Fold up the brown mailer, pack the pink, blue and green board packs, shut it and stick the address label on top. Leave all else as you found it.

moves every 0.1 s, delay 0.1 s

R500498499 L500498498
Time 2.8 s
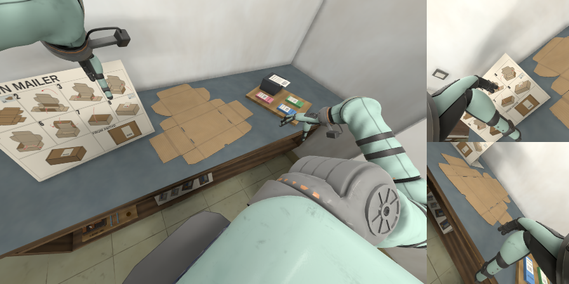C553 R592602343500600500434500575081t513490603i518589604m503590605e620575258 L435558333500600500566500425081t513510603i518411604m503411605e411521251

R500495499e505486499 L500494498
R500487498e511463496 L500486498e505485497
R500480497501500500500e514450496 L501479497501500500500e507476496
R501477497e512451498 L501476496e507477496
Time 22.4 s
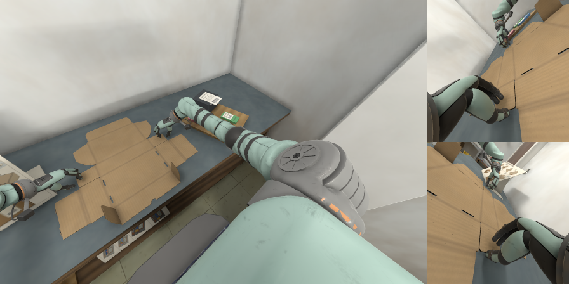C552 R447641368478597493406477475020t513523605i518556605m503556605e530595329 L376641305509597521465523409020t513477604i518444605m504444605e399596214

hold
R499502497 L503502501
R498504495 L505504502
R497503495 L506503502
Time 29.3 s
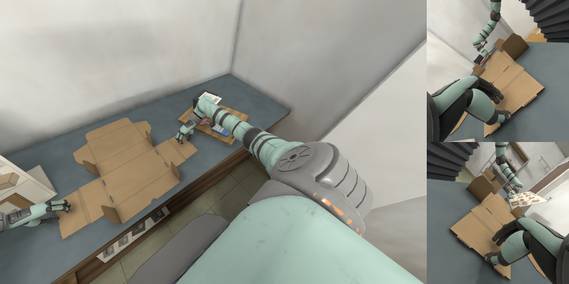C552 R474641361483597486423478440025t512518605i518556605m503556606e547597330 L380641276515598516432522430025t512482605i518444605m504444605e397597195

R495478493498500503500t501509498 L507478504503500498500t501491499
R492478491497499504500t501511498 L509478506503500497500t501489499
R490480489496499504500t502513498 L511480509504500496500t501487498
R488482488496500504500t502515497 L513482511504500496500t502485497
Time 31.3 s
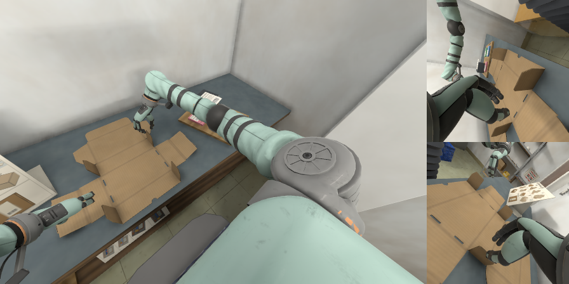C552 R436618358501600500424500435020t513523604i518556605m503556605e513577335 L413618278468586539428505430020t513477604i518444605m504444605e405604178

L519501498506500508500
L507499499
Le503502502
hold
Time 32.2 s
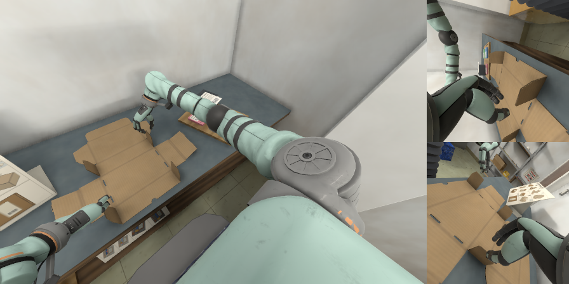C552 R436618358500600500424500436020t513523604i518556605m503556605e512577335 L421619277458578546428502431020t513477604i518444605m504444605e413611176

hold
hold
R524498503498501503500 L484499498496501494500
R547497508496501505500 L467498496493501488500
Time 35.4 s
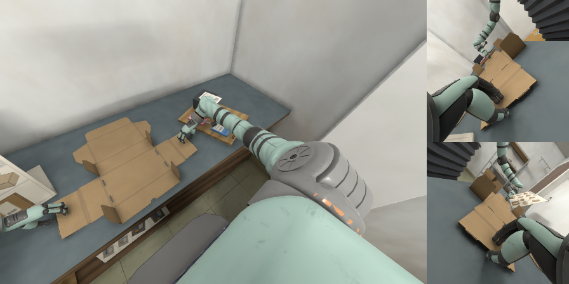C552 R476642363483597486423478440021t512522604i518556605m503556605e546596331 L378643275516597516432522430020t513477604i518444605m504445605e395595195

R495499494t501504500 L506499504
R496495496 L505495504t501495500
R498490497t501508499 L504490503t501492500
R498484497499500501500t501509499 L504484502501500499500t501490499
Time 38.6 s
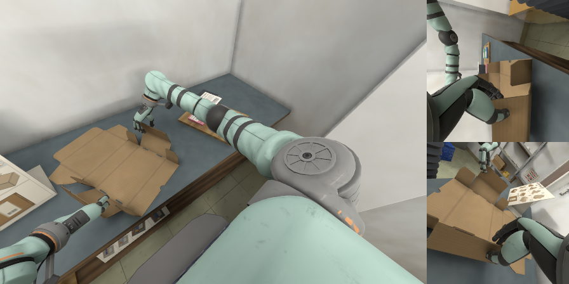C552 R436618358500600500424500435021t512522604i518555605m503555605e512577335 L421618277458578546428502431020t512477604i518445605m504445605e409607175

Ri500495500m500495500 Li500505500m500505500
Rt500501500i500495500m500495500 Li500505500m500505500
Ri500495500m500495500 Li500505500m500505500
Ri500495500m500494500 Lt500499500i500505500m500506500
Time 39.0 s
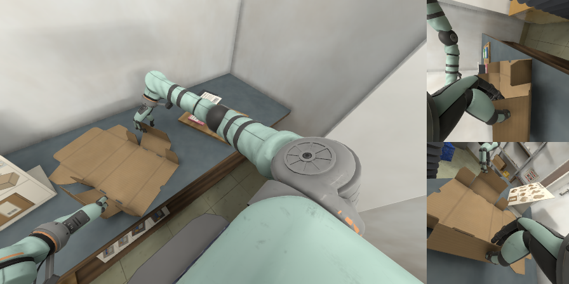C552 R436618358500600500424500435016t512521604i518550605m504549606e512577335 L421618277458578546428502431016t513479604i518450605m504451606e409607175

Ri500495500m500494500 Li500505500m500506500
Rt501503500m500499500 Lm500501499
Rt501508499i500498499m500500499 Lt501494499i500502499m500500499
Rt502513497i499495497m500499498 Lt501488497i499505497m500501498
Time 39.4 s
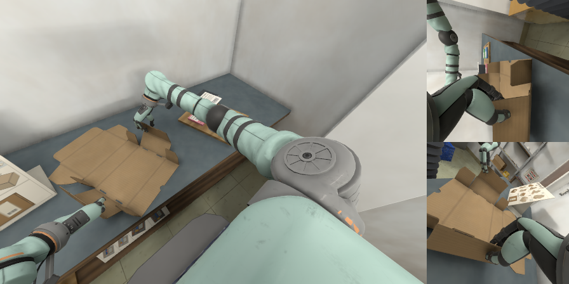C552 R436618358500600500424500435010t512521605i518544606m503543606e512577335 L421618277458578546428502431011t512480604i518456606m504457606e409607175

Rt502518495i499493496m500496498 Lt502482496i499507496m500504498
Rm500496498 Lt502485496
Rt501514496i500495498m500494498 Lt502487497i500506498m500504499
Rm501493497 Li500508497m500503499
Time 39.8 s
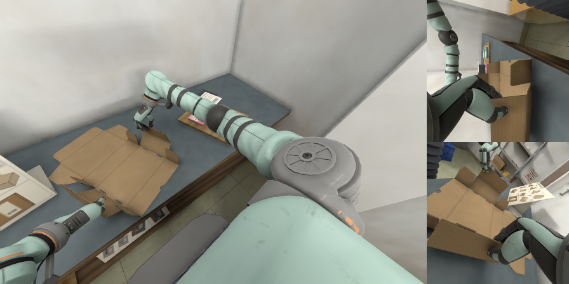C552 R436618358500600500424500435001t513528604i517539603m503544605e512577335 L421618277458578546428502431000t512472603i517459603m504459603e409607175

Li500509497
Ri500495498m501493496 Lt502487496i499510496m501504499
hold
hold
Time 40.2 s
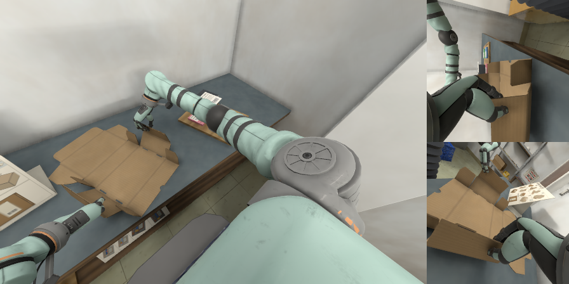C552 R436618358500600500424500435000t512528604i518538603m504543605e512577335 L421618277458578546428502431000t513472604i518460604m504461604e409607175

R504499501 L498499498
R508499501 L495499496
R513499498t503514496m500493497 L493499496
R516499493t503511496i499498499m500494497 L491499499
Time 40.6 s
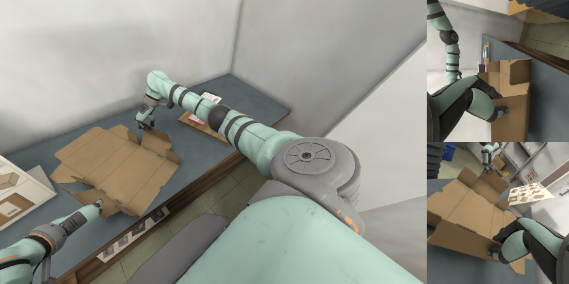C552 R438618358500600500424500435000t512528604i518538603m504543605e514578335 L420618276458578546428502431000t513472604i517460604m504461604e409607174

R519498491t503510497 L489499501
R521499489t502509498i499499500m500495498 L488499501
R521499488t502510497i499497499 L488499502
R520499487t502512496i499495498m500495498 L488498503
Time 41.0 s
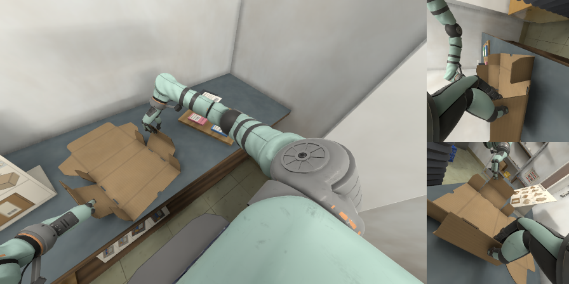C552 R446618354500600500424500436000t513528604i518539604m504542605e524583337 L414619276458578546428502431000t513472604i517461604m504461604e406604173

R518499488t502513495i499493497m500495497 L489498503
R515499489 L491499503
R511499492t502514495i499491496m501494497 L494499502t502485495i499507497
R507499495 L497499501
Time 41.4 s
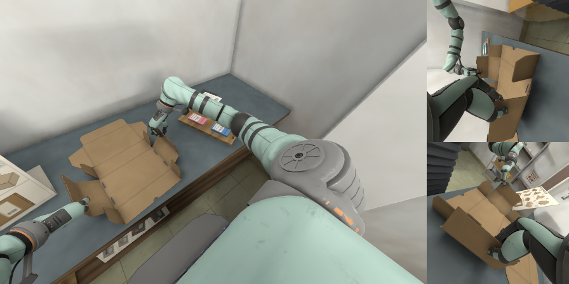C552 R453618350500600500424500436000t513529604i518539604m503541604e534586337 L410618278458578546428502431000t512472604i517462604m504461604e404602173

R504499497
Rt501512497i498493497m500497499
Rt501510497i498495497
Rt501512497i499494497
Rt502514495i500493496
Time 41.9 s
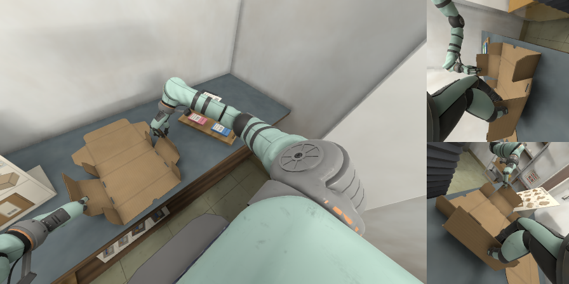C552 R455618349500600500424500435000t513528604i517539604m504540605e536586337 L409618278458578546428502431000t512472604i515462604m504461604e404602173

Rt501510497i500495498
Rt501512496i499493497
Rt501513496i498492497
Rt501515495i498491496m500496498 L501499500
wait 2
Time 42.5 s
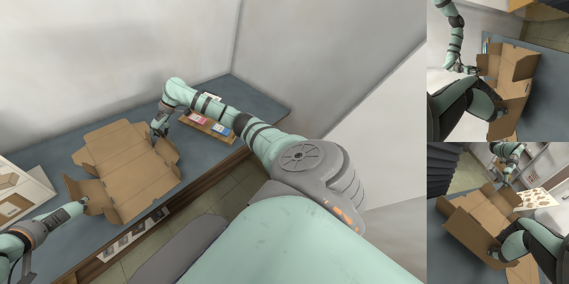C552 R455618349500600500424500435000t513528604i516539604m504540605e536586337 L409619278458578546428502431000t511472604i515462604m504461604e404602174

Rt502512496i502493497m500497498
R500499499t501506498i501496498m500499499 Lt502492498i501503499m500502499
Rt500501500i499500500m501500500 Lt500499500i500501500m500501500
Rt500499500i498501500m500501500 Lt500501500i500499500m500499500
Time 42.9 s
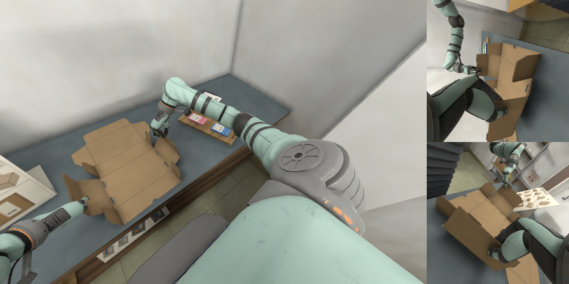C552 R455618349500600500424500435000t513527604i517539604m503540604e536586337 L409618278458578546428502431000t511473604i516462604m504461604e404602174

Rt500499500i499502500m500502500 Lt500501500i499498500m500498500
Rt500499500i499503500m500503500 Lt500501500i499497500m500497500
Rt500498499i499504500m500504500 Lt500501499i499493501m500496500
Rt500493500i499513501m500513501 Lt501506500i499483501m500487501
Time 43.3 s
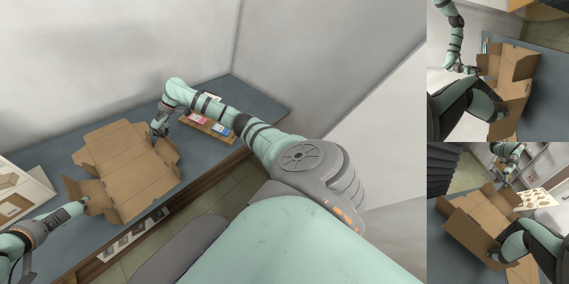C552 R455618349500600500424500435004t513525605i515541604m504542604e536586337 L409619278458578546428502431003t511476605i515463604m505459604e404602174

Rt500493499i500513501m500510500 Lt501507500i501481502m500487501
Rt500494500i502511501m500510501 Lt502506500i502486500
Ri503506500 Li502493500m499495500
hold
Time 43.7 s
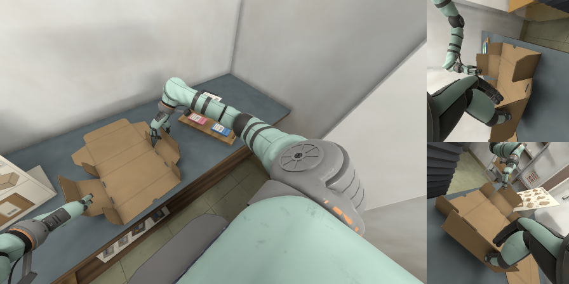C552 R455618349500600500424500435025t512516604i515553605m504554605e536586337 L409619278458578546428502431026t513484604i516446605m504446605e404602174

Ri502501500m500501500 Li501499500
Rt501502500 Lt500498500
Lt500497500i501500500
R504500502501499504500t501504500 L499499498498501496500
R510503507501498511500 L496501495495502490500t500496499e491491501
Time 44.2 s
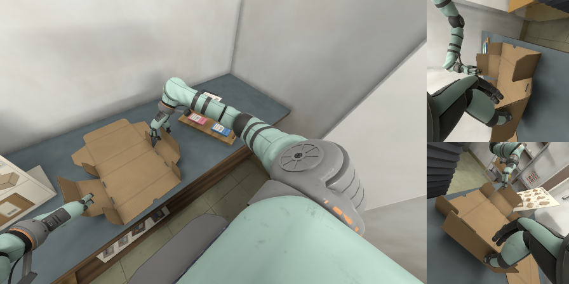C552 R455618349500600500424500435027t513515605i518555605m504555605e536586337 L409619278458578546428502431027t513484604i517444605m504444605e404602174

R516506512499498513500t500504499 L491503490496502488500e493490494
R521509517497499511500t500504499 L485507484500504489500t500496499e497490484
R524512521495499509500 L480510480503505491500t500497500e503493477
R526515523493499508500t500502500 L477513476505505493500
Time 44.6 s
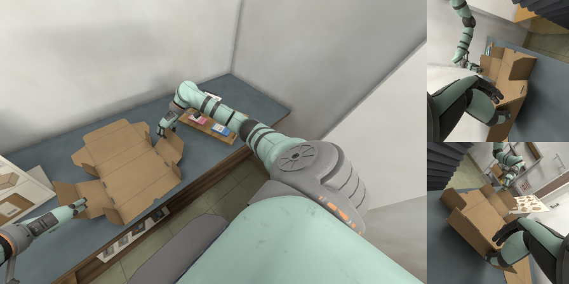C552 R460621354484599498426487434024t513519604i518555605m504555605e543591334 L405621274473586544426511434024t513481604i518445605m504444605e401598169

R528514525493499508500t500500501 L474514474506505494500t500500501
R530513527494499506500 L472514473506505494500
R524498522t500500501 L475504476505503496500t499500500
R513474511502500499500t500502500 L482488482t500498500
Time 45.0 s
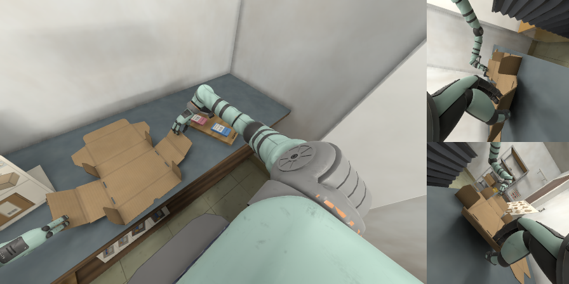C552 R472628365473595487430471435023t513520604i518555605m504555605e546592334 L394627264486584553423524441023t513480604i518445605m504444605e405596160

R498462496505501495500t500503500 L494474492498499502500t500497500
R481466480506501493500 L509465507495497504500t500497500
R467476474505501492500 L523468520495495506500
R459488476505501492500 L534481527495495507500e485496521
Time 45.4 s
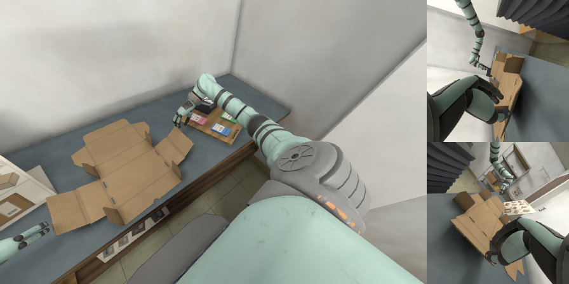C552 R471616365478597493428479434021t513522605i518555605m504555605e549587337 L391618261484584552423522440021t513478604i518445605m504444605e401589157

R453498483504500492500 L541494527497495508500e494510525
R450505491502500492500 L547503522499495509500e505522524
R449508496502501492500 L550509517501496510500e516533524
R449510497502501492500 L551512514502496511500e525541525
